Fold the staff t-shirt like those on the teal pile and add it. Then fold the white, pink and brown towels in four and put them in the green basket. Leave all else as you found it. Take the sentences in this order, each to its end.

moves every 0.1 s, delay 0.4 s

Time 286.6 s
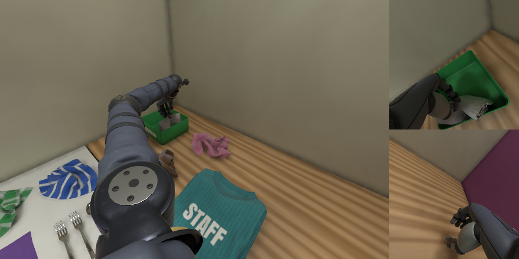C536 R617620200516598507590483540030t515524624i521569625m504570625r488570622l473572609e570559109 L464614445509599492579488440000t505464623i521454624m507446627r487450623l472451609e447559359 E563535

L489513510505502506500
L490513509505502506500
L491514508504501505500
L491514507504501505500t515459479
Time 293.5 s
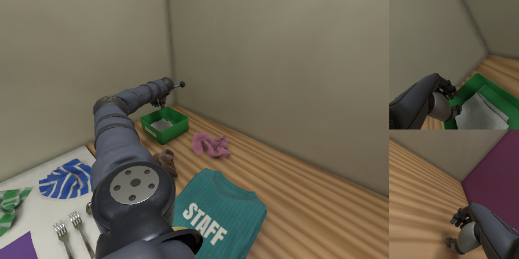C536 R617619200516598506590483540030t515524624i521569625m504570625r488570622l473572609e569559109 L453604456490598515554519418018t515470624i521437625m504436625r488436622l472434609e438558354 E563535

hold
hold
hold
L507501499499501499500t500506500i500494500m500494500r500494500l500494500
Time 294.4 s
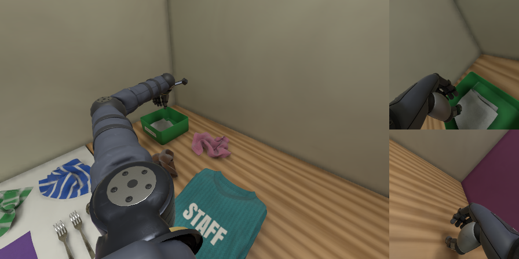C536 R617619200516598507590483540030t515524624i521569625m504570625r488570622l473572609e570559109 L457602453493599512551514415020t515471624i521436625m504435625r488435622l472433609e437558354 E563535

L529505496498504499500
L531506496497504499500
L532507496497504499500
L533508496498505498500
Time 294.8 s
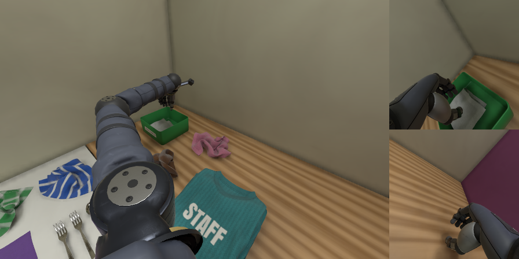C536 R617619200516598506590483540030t515524624i521569625m504570625r488570622l473572609e569559109 L468603452495599510547511413030t515476624i521431625m504430625r488430622l472428609e441558356 E563535

L534509495498505498500
L534510495497504499500
L534513495497504499500
L534515495497505499500
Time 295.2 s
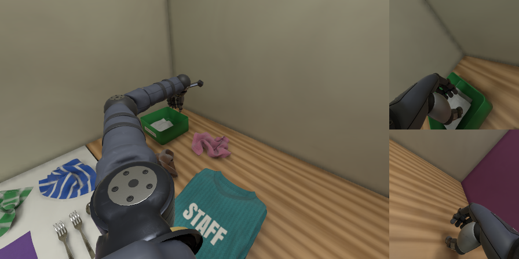C536 R617619200516598507590483540030t515524624i521569625m504570625r488570622l473572609e569559109 L480605450496600507543507410030t515476624i521431625m504430625r488430622l472428609e445559358 E563535

L533517495497505499500
L532519496497504499500
L529521496497504499500e519501506
L525521497497504499500
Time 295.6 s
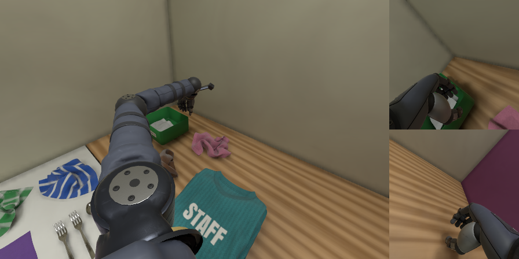C536 R617619200516598507590483540030t515524624i521569625m504570625r488570622l473572609e569559109 L495609448499600503537503407030t515476624i521431625m504430625r488430622l472428609e452559361 E563535

L520520499498503498500
L517521499498503499500
L513521499498502499500
L511521500498502499500
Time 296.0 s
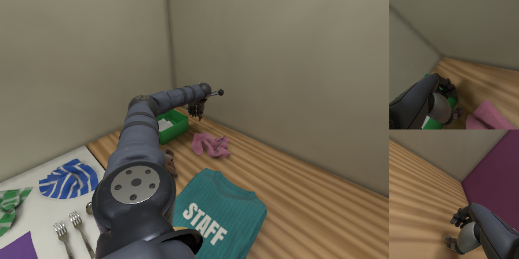C536 R617619200516598507590483540030t515524624i521569625m504570625r488570622l473572609e569559109 L508618446500600498530498405030t515476624i521431625m504430625r488430622l472428609e461561363 E563535

L509520500498502500500
L507516501499502500500
L504510500
hold
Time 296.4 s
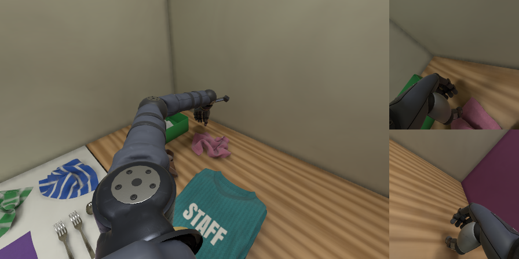C536 R617620200516598507590483540030t515524624i521569625m504570625r488570622l473572609e569559109 L517628445502600494526494404030t515476624i521431625m504430625r488430622l472428609e469564365 E563535

hold
hold
L499509501
L499518502
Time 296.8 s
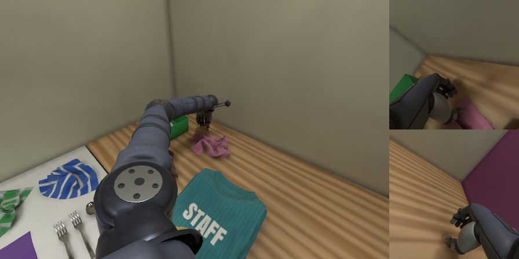C536 R617620200516598506590483540030t515524624i521569625m504570625r488570622l473572609e569559109 L519633445502600493524493403030t515476624i521431625m504430625r488430622l472428609e472565365 E563535

L499523502
L499521502
L500513500
hold
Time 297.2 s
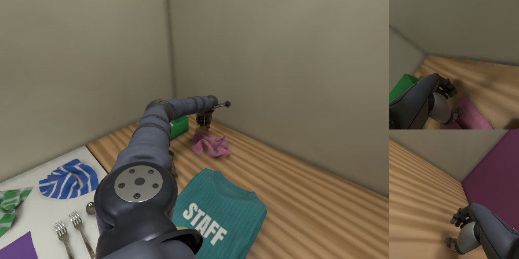C536 R617620200516598507590483540030t515524624i521569625m504570625r488570622l473572609e569559110 L519636446502600493524493403030t515476624i521431625m504430625r488430622l472428609e473567365 E563535

hold
L499500500
hold
hold
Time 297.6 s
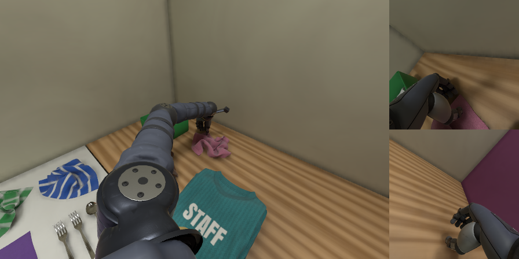C536 R617620200516598506590483540030t515524624i521569625m504570625r488570622l473572609e569559109 L519643446502600493524493403030t515476624i521431625m504430625r488430622l472428609e475569365 E563535

L500503500
L500506500
L500508500
L500506500
L501504500
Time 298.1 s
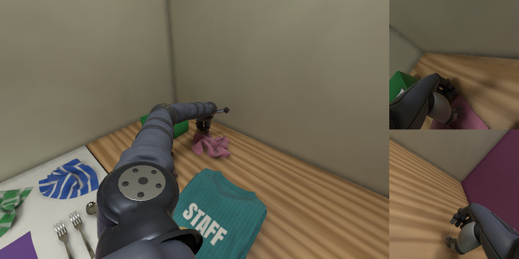C536 R617620200516598506590483540030t515524624i521569625m504570625r488570622l473572609e569559109 L519642446502600493524493403030t515476624i521431625m504430625r488430622l472428609e475569365 E563535

L501504499
L500504499
L500505499
hold
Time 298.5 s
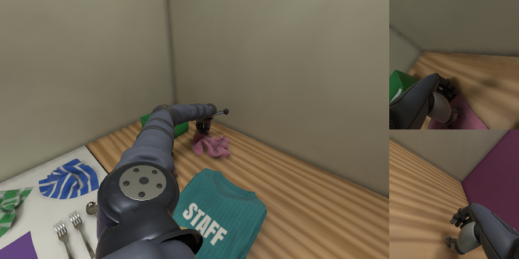C536 R617620200516598506590483540030t515524624i521569625m504570625r488570622l473572609e569559109 L519645446502600493524493403030t515476624i521431625m504430625r488430622l472428609e476570365 E563535

hold
hold
Li500500501
Lt501500500
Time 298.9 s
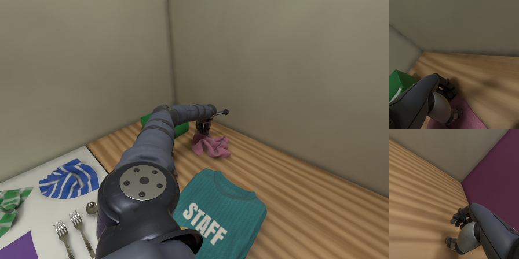C536 R617620200516598507590483540030t515524624i521569625m504570625r488570622l473572609e570559110 L519645446502600494524493403030t515476624i521431625m504430625r488430622l472428609e476570365 E563535

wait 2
Lt500495500i500506500m500504500r500506500l500505500
hold
L500504499i500507499m500504500r500506500l500505500
Lt500495500i500508499m500504500r500506500l501505500
L501505499m500504500r500506500l501505500
Lt500496500i500505500m500504500r500506500l500505500
Lt500495500i500505500m500504500r500506499l500505500
Lt500495500i500505500m500504500r500506499l500505500
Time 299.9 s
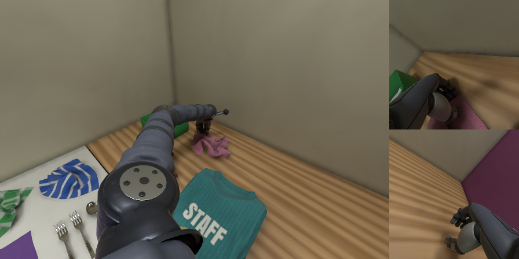C536 R617620200516598507590483540030t515524624i521569625m504570625r488570622l473572609e570559110 L519645446502600494524493403021t515472624i521436625m504435625r488436622l472434609e475570365 E563535

Lt500494500i500505500m500504500r500506500l500505500
Lt501493499i500505500m500505500l500505500
L499505501t501498499i500505500m500505500r500505500l500505500
L499505501i500506499m500505500r500505500l500505500
